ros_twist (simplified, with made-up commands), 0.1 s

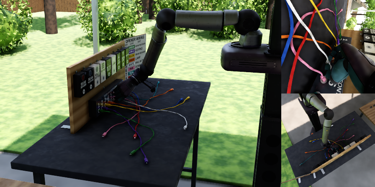R 686 -1 42, 76 -2 -65, -3 100 -7, 2, tips 17 34 106, 18 57 108, 7 45 62, -10 43 56, -22 42 51. Base. Camera 82 1642 645, 26 -92 -31, -96 -27 0

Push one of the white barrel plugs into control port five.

twist: {linear: {x: 0.014, y: 0.002, z: 0.001}, angular: {x: 0.00, y: 0.00, z: 0.00}}
gripper: {position: 0.000}
thumb: {thumb_x: 0.000, thumb_y: 0.000, thumb_z: 0.000}
index: {index_x: 0.000, index_y: 0.000, index_z: 0.000}
middle: {middle_x: 0.000, middle_y: 0.000, middle_z: 0.000}
ring: {ring_x: 0.000, ring_y: 0.000, ring_z: 0.000}
little: {little_x: 0.000, little_y: 0.000, little_z: 0.000}
cmd_vel: {linear: {x: 0.000, y: 0.000}, angular: {z: 0.00}}
